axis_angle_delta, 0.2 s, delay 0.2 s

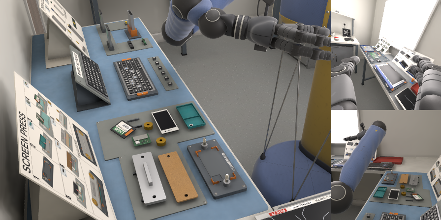R 515 300 332, -65 76 -9, 74 65 18, 143, tips 0 -83 177, 15 82 179, -15 82 179. Camera 1212 802 703, -38 -73 -57, -86 50 -7

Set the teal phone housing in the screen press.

position: 2.0 -3.0 -2.1; rotation: 0.00 -1.00 0.00 13.4; gripper: 11.4; thumb: 0.0 1.2 -0.1; index: 0.0 -1.8 -0.1; middle: 0.0 -1.8 -0.1
